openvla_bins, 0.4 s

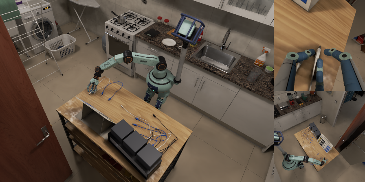R -500 4 2105, -40 91 13, -84 -42 35, 26, tips 0 -23 146, 20 11 147, -15 10 145. Base. Camera 1574, 6 -69 -72

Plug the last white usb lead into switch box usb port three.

128 130 130 128 128 128 22 128 133 128 124 125 128 136 124 127 128 128 128
